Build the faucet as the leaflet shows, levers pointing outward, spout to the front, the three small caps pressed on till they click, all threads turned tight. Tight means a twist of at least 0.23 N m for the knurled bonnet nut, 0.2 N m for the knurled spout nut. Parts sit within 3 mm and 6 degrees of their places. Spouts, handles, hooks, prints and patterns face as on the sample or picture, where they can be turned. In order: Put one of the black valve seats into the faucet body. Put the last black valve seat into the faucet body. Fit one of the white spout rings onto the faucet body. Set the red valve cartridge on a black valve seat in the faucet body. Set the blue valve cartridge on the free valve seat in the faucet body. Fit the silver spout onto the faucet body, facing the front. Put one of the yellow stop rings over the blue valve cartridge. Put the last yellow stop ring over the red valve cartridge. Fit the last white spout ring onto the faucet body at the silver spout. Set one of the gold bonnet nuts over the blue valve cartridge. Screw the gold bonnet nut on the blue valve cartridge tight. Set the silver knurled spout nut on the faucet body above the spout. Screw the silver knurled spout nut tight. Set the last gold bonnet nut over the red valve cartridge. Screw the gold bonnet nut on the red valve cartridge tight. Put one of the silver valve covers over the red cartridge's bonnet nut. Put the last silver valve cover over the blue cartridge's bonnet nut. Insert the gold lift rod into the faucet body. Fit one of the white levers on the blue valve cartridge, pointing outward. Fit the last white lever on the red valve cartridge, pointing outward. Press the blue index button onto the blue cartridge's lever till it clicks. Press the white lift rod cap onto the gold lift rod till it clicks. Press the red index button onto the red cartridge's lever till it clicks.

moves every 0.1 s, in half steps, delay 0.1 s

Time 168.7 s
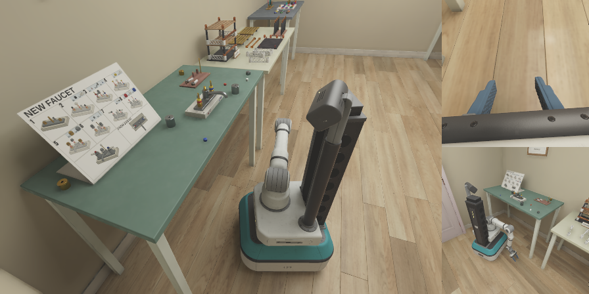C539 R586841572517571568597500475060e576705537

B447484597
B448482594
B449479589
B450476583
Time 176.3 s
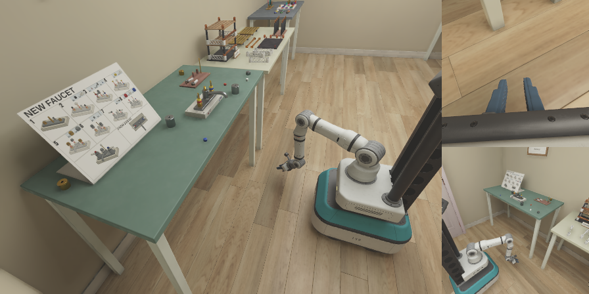C539 R589841577452571552574500568025e613706550

R436498430500480500500
R454500446500484500500
R471498465498490501500
R485500482498494501500
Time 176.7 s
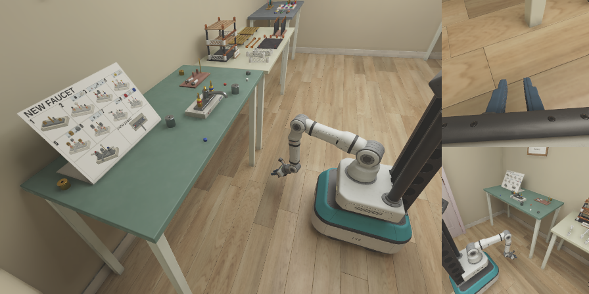C539 R575841563446571545564499577025e603705539

hold
hold
hold
B501500500
B504500500
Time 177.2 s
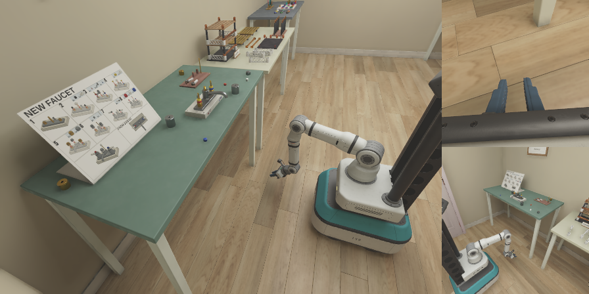C539 R573841561445571543562500579025e602705538

B508500500
B513500501
B518500501
B523500502
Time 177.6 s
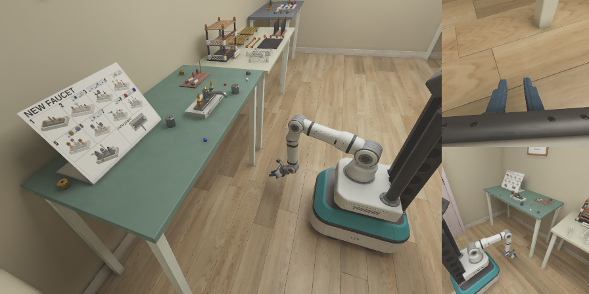C539 R571841562445571543562500579025e599705540

B527500503
B531500503
B535500502
B539501502
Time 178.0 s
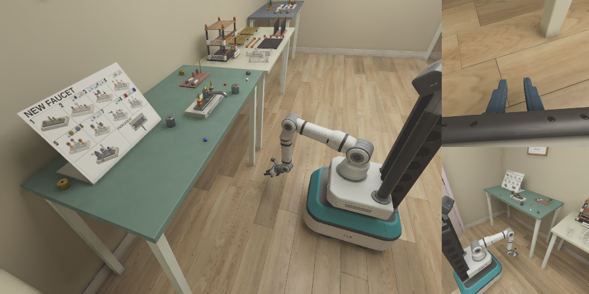C539 R560841566444571543561500579025e589705543

B543501502
B547501501
B550501501
B552501501
